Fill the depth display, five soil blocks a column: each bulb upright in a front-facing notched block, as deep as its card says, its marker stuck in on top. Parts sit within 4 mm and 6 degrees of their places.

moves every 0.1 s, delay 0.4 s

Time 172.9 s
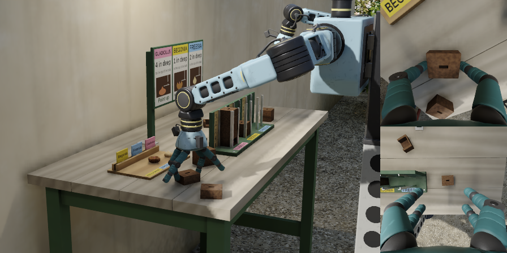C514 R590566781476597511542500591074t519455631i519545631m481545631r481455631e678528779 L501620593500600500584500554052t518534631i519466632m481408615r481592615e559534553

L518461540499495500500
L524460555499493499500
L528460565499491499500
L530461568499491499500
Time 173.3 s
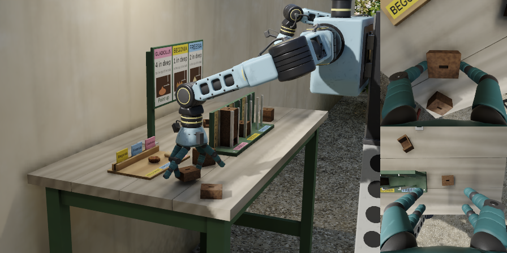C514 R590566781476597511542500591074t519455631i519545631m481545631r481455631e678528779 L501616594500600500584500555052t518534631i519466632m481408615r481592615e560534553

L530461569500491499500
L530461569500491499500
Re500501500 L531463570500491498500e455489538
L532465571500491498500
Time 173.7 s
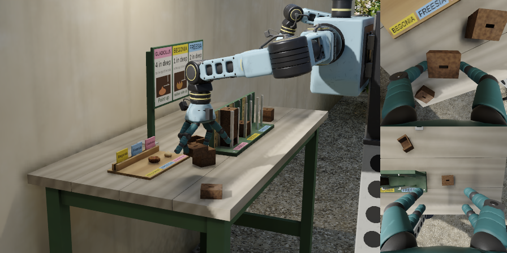C514 R590566781476597511542500591074t519455631i519545631m481545631r481455631e678528779 L508602610500600499579501561052t518534631i519466632m481408615r481592615e557533554

L532470572500491498500
L533475574500490499500
L534483575500490499500e461485572
Re500500500 L534489577500490498500
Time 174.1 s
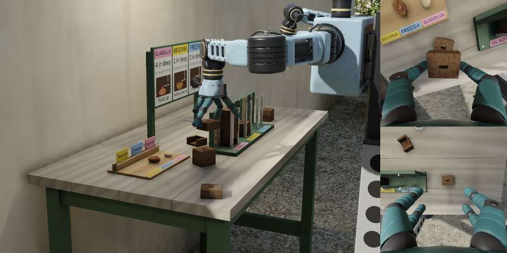C514 R590566781476597512542500591074t519455631i519545631m481545631r481455631e678528779 L518589634501600498572501569052t518534631i519466632m481408615r481592615e544531563

L535495577500490498500
L535498577500490498500
L535500577501490499500
L534500576501490499500
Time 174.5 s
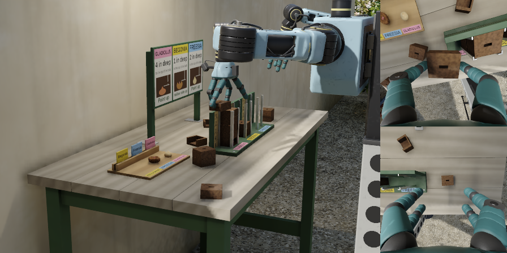C514 R590566781477597512542499591074t519455631i519545631m481545631r481455631e678529779 L529580659502600497563501577052t518534631i519466632m481408615r481592615e528526585

L531500569502491499500
L527500559502492499500
L520500542502494500500
L514501527501496500500
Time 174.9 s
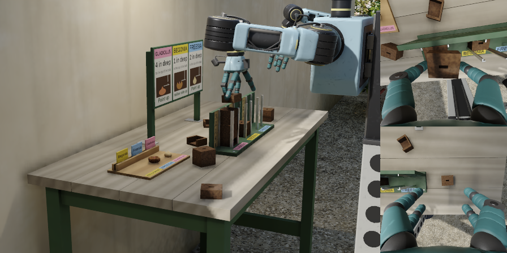C514 R590566781476597511542500591074t519455631i519545631m481545631r481455631e678528779 L541579686504600495554502584052t518534631i519466632m481408615r481592615e522523614

L508505514
L504510505
L501510501
L500508499
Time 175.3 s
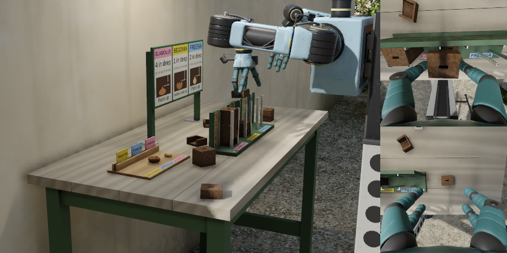C514 R590566782476597511542500591074t519455631i519545631m481545631r481455631e678528779 L551579709506600496545501589052t518534631i519466632m481408615r481592615e526523639

L500505499
L501503499501500500500
hold
hold
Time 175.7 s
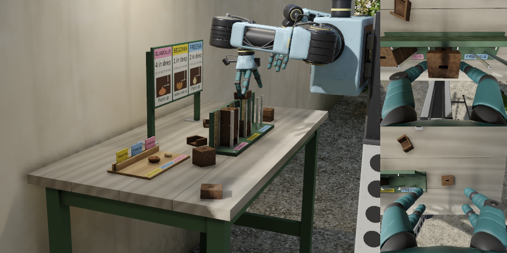C514 R590566781476596511542500591074t519455631i519545631m481545631r481455631e678528779 L552582712506600496544501590052t518534631i519466632m481408615r481592615e527524641

hold
hold
hold
L500499497
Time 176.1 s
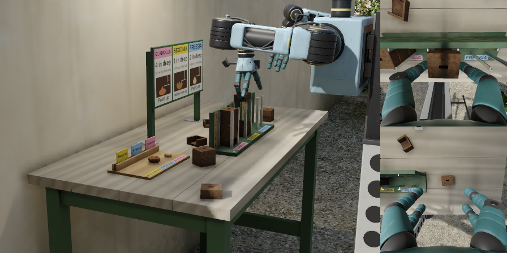C514 R590566781476596511542500591074t519455631i519545631m481545631r481455631e678528779 L552583712506600497544500590052t518534631i519466632m481408615r481592615e527525640

hold
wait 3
L501501499500499500500
L500503498500498501500
L499505498
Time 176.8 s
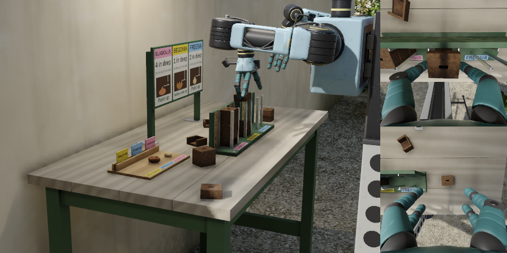C514 R590566781476596511542500591074t519455631i519545631m481545631r481455631e678528779 L552583711506600497544500590052t518534631i519466632m481408615r481592615e526525640

L499505498
L500506499502499503500
L501506499503500505500
L502506498503500506500
L502505498502500505500
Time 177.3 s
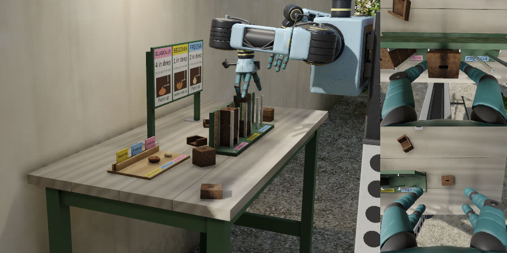C514 R590566781476596511542500591074t519455631i519545631m481545631r481455631e678528779 L552584711505600497542501591052t518534631i519466632m481408615r481592615e526525640

hold
hold
hold
hold
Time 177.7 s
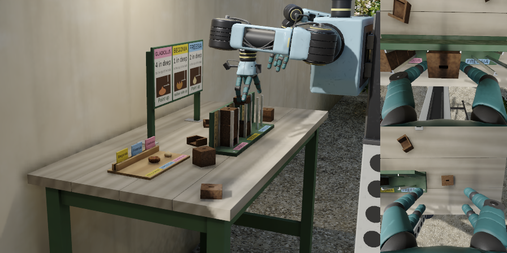C514 R590566781476596511542500591074t519455631i519545631m481545631r481455631e678528779 L552587711499600500542501591052t518534631i519466632m481408615r481592615e526525640

L501506498
L501512498501500501500
L500519498
L500522498
L500524498
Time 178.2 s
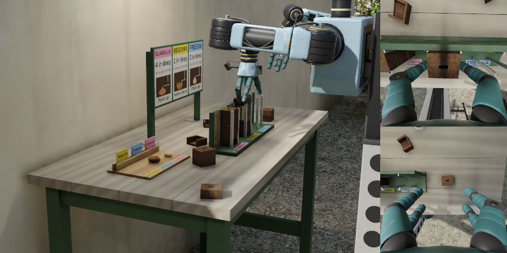C514 R590566781476597511542500591074t519455631i519545631m481545631r481455631e678528779 L552587711498600500542501591052t518534631i519466632m481408615r481592615e526525640

L500525498501500501500
L500523498
L500521498
L500516498
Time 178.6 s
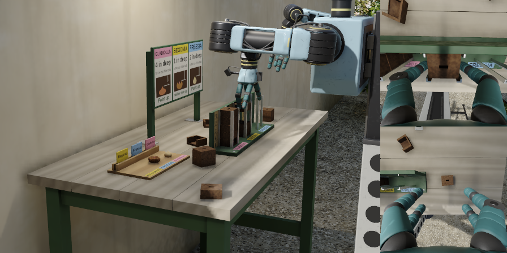C514 R590566782476596511542500591074t519455631i519545631m481545631r481455631e678528779 L552594711498600500542501591051t518534631i519467632m481408615r481592615e526527640

L500512498
hold
Lt501497500i500501498
Lt501496501i500499498
